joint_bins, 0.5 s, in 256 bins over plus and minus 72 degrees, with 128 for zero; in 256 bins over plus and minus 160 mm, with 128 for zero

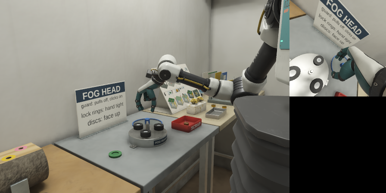R joints 7 37 107 20 -80 32, 468 -431 976, -1 0 -100, 92 -38 -1, 48, tips 15 15 124, 24 78 125, 6 78 125, -10 40 65, -21 38 59. Torso joints 434. Camera 228 472 1234, 26 -94 -21, -97 -26 -3

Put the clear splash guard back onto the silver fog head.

138 133 92 134 149 119 128 128 128 128 128 128 128 128 128 128 128 128 128 128 128 129 128
